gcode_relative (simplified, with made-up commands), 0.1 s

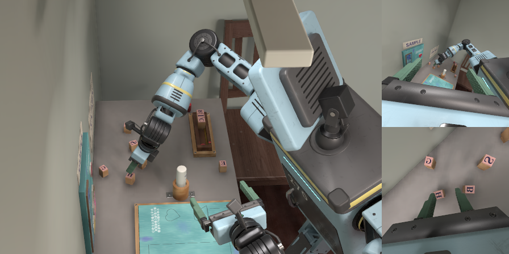R 420 -514 71, 27 -31 -91, -76 -65 0, 47. L 444 65 529, -8 -98 -18, -99 7 8, 110. Base. Camera 937 822 1550, -35 -65 -67, -90 44 4

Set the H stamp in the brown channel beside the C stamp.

T1 G91 G1 X1.5 Y1.0 Z-2.9 A-0.3 B0.1 C0.9 S47.5
